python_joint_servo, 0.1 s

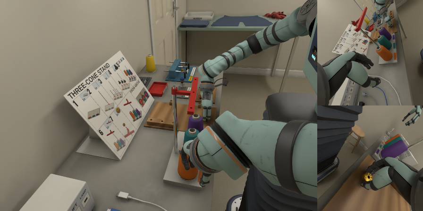R joints 35 50 -53 103 98 -64 -30, 375 -128 22, 0 0 -100, -1 100 0, 23, tips 13 20 105, 21 56 106, 6 57 106. L joints 77 108 -95 129 116 -32 -19, 360 323 202, 0 0 -100, -65 76 0, 38, tips 13 -14 104, 20 -64 106, 5 -64 105. Torso joints 300. Base. Camera 325 627 587, 28 -78 -55, -95 -29 -7
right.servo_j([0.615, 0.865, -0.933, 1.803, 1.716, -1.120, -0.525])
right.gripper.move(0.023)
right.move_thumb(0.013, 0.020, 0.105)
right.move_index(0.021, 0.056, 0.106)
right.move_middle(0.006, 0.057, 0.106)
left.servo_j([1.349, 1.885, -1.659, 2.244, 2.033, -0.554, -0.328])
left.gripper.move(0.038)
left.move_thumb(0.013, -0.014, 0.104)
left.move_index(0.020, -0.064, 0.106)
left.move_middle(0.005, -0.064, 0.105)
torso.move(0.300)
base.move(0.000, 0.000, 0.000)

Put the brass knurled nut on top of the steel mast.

right.gripper.move(0.008)
right.move_thumb(0.014, 0.029, 0.102)
right.move_index(0.020, 0.053, 0.105)
right.move_middle(0.006, 0.054, 0.104)
left.gripper.move(0.034)
left.move_thumb(0.013, -0.018, 0.104)
left.move_index(0.020, -0.061, 0.106)
left.move_middle(0.005, -0.061, 0.105)
